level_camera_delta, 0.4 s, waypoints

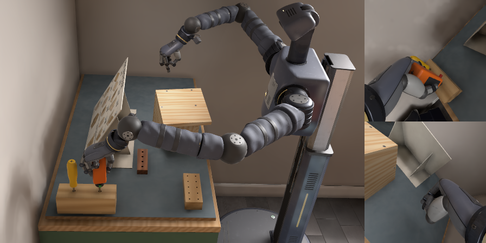R 6 885 1749, 0 100 0, -92 0 -38, 0, tips 21 44 80, 17 48 124, 7 43 74, -10 40 66, -22 39 59. L -201 916 1061, -1 100 -3, 99 0 -16, 32, tips 32 -22 123, 21 -73 125, 5 -66 124, -10 -43 56, -22 -42 51. Base. Camera 1093, 4 55 83, 100 -8 0

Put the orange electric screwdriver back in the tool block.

R500500500t500501500i500500500m500500500r500500500l500500500 L500498500500500500485t499491498i500505499m500504498r500501500l500500500 B500500500
